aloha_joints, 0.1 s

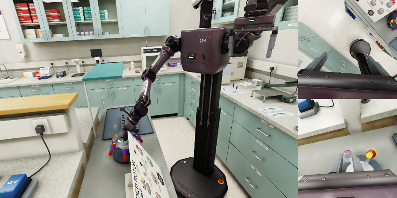R joints 38 22 -64 66 8 -59 93, 672 -186 145, 66 -31 -68, -59 -78 -21, 24. L joints -7 144 20 100 -84 54 117, 421 354 608, 0 0 -100, 0 -100 0, 110. Torso joints 942. Base. Camera 1098 518 684, -66 -66 -36, -70 72 -5
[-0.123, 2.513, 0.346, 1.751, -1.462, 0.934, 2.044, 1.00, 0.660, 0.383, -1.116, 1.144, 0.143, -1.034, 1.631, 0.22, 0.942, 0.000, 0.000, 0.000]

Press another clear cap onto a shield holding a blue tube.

[-0.123, 2.512, 0.346, 1.751, -1.462, 0.934, 2.043, 1.00, 0.679, 0.369, -1.189, 1.107, 0.216, -1.028, 1.635, 0.14, 0.942, 0.000, 0.000, 0.001]
